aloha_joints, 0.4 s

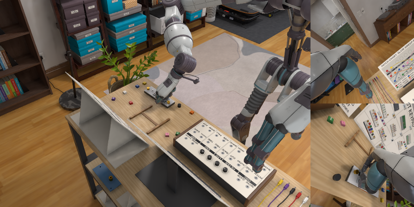R joints 79 51 -95 115 29 -79 63, 607 -226 29, -8 -36 -93, 99 10 -12, 1, tips 24 42 134, 28 71 134, 9 55 79. L joints 99 64 -60 88 73 -80 20, 770 488 483, 0 0 -100, -100 0 0, 119, tips 22 14 152, 30 -130 154, 6 -130 154. Torso joints 534. Base. Camera 1186 668 936, -38 -65 -66, -86 52 -1
[1.721, 1.117, -1.040, 1.532, 1.271, -1.402, 0.355, 1.00, 0.022, 0.014, 0.152, 0.030, -0.130, 0.154, 0.006, -0.130, 0.154, 1.381, 0.890, -1.653, 2.013, 0.500, -1.376, 1.096, 0.01, 0.024, 0.042, 0.134, 0.028, 0.071, 0.134, 0.009, 0.055, 0.079, 0.534, 0.000, 0.000, 0.000]

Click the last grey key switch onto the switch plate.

[1.723, 1.117, -1.039, 1.533, 1.271, -1.404, 0.355, 1.00, 0.022, 0.014, 0.152, 0.030, -0.130, 0.154, 0.006, -0.130, 0.154, 1.385, 0.892, -1.649, 2.018, 0.506, -1.382, 1.092, 0.00, 0.025, 0.048, 0.131, 0.028, 0.067, 0.133, 0.009, 0.055, 0.079, 0.534, 0.000, 0.000, 0.000]
